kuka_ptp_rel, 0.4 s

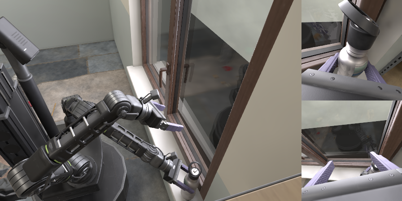R joints -40 -25 -16 97 -29 63 2, 475 -254 926, 74 19 -65, 24 -97 0, 110. L joints -76 73 -39 77 -26 -2 57, 571 -373 560, 69 -51 -51, -59 -80 0, 71. Torso joints 135. Camera 255 -744 1516, 20 70 -68, 96 -28 0

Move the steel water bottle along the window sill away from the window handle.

L: PTP_REL {A1 -0.05, A2 -2.90, A3 1.28, A4 0.61, A5 -0.75, A6 1.93, A7 -1.24}
L: GRIP(60.8)
